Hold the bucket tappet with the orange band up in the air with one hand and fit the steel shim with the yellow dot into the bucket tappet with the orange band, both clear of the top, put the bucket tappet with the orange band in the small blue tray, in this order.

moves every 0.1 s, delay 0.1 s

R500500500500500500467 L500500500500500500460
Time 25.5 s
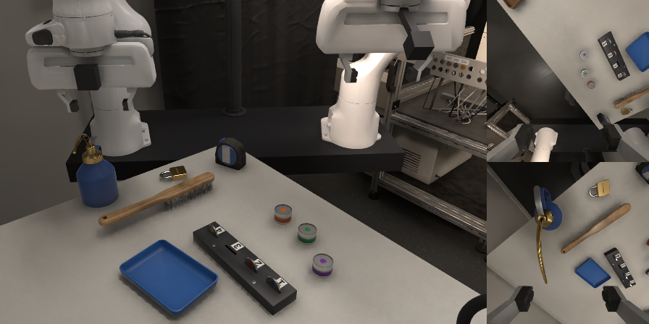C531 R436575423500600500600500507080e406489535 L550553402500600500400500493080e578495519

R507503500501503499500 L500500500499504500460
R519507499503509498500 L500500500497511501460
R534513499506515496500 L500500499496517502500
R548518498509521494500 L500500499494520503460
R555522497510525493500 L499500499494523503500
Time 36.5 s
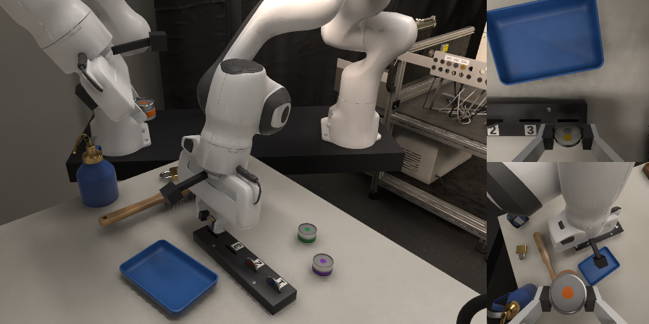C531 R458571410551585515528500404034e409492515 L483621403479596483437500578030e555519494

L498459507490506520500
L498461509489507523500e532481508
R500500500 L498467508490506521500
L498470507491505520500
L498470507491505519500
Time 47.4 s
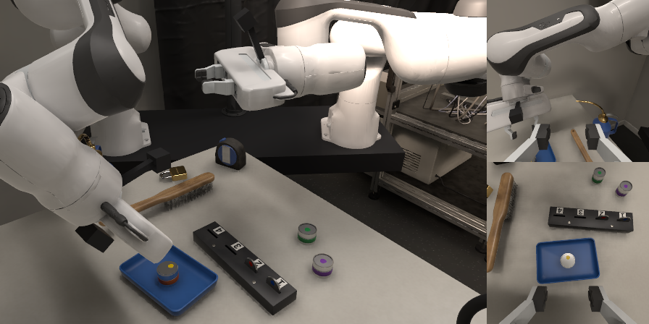C531 R462604374538585537569500428047e415528468 L481559417404500472472499596041e622561478

done
